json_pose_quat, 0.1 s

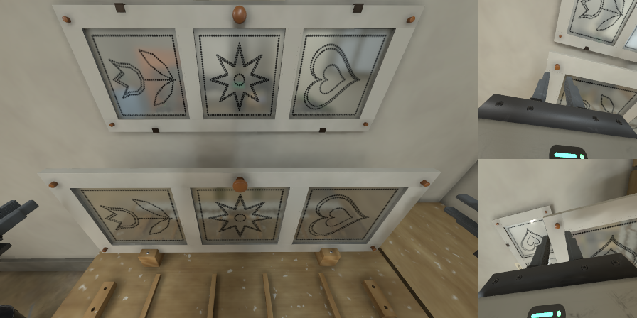R 376 -493 1104, 100 0 0, 0 0 -100, 30. L 372 484 1105, 100 1 0, 1 -100 0, 30. Base. Head 0 32. Camera 129 0 1380, 85 0 -52, 0 -100 0
{"right": {"position": [0.376, -0.493, 1.104], "rotation": [0.500, -0.500, 0.502, -0.498], "gripper": 0.030}, "left": {"position": [0.372, 0.484, 1.105], "rotation": [0.004, -0.707, -0.002, -0.707], "gripper": 0.030}, "base": [0.000, 0.000, 0.000], "head": [0.001, 0.552]}

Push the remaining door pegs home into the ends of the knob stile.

{"right": {"position": [0.372, -0.492, 1.105], "rotation": [0.501, -0.500, 0.501, -0.499]}, "left": {"position": [0.368, 0.484, 1.104], "rotation": [0.003, -0.707, -0.002, -0.707]}}
